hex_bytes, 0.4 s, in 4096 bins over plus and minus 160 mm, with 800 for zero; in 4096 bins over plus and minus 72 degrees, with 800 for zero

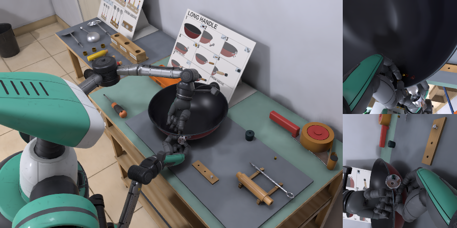R -44 870 813, 14 -8 99, 82 57 -7, 0, tips 18 36 107, 20 55 109, 7 45 62, -11 43 56, -22 42 51. L -44 868 813, -26 37 -89, 17 -89 -42, 0, tips 18 -35 106, 19 -54 108, 6 -44 67, -10 -40 59, -21 -39 54. Base. Camera 952, -5 68 73, 100 8 0

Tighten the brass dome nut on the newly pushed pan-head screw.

800800800800800800FEF80A80C7FB8008008008008008008008008008008008008097F57FF8007FFB40FFF8077B87D980A82D7D68017F27E38027F57EC7FB7F27F5800800800
